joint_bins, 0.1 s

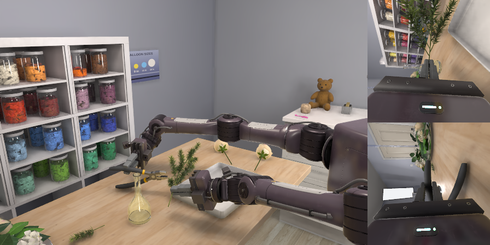R joints 90 63 -92 25 -58 79 116, 608 -562 93, 68 70 -20, -8 -20 -98, 17. L joints 99 -11 -107 82 -9 -38 -147, 510 -354 84, 62 -75 -23, -25 9 -96, 2. Torso joints 633. Camera 812 386 532, -39 -88 -28, -91 42 -2

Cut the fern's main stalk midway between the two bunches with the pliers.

120 132 151 133 107 114 110 20 128 128 128 128 128 128 128 0 128
